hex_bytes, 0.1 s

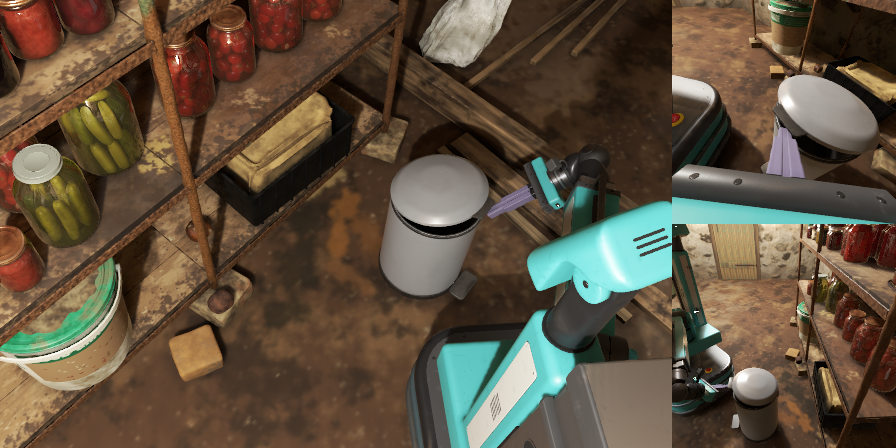R 446 1366 942, -75 64 -14, -18 0 98, 0. Camera 1760, 3 84 55, 100 -4 0

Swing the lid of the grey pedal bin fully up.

8F98507937E77F282FFF3
